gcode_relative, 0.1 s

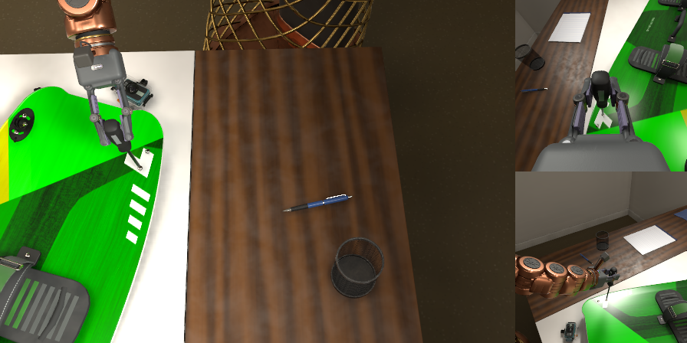R 755 307 225, 46 72 -52, 82 -56 -6, 26. Camera 954 839 1082, -32 -33 -89, -69 72 -1

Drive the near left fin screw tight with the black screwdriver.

G91 G1 X-0.6 Y0.0 Z-0.7 A0.5 B0.3 C4.0 S1.1
